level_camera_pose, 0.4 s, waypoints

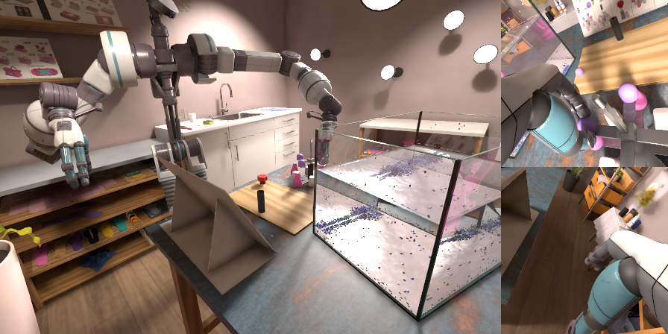R -525 218 643, 0 100 0, 47 0 -88, 119, tips 21 -14 152, 30 130 154, 6 130 155. L 308 343 991, 0 100 0, 33 0 94, 24, tips 22 -36 153, 30 -81 155, 5 -79 154. Camera 470, -2 34 94, 100 7 0
R369554411500600500547500412119t500500500i500500500m500500500 L577586498500600500533500594024t500500500i500500500m500500500

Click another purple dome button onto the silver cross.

L577586498500600500533500594027t501502500i500499500m500498500
